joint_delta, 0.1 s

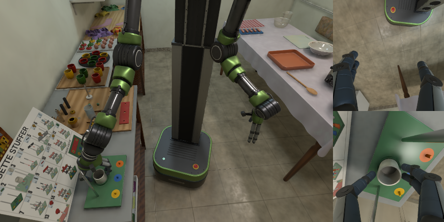R joints 1 25 45 -35 -43 -120, 637 -268 57, 0 2 -100, -76 65 1, 55, tips 0 -37 145, 12 35 146, -12 36 146. L joints 47 -18 90 -28 -100 -45, 171 390 24, 0 0 -100, -100 0 0, 126, tips 0 75 145, 12 -74 147, -12 -74 147. Torso joints 816. Base. Camera 908 130 809, -68 -21 -70, -27 96 -2

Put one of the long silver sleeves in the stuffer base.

R500482557522467469501t500500500i500500500m500501500 B500500500
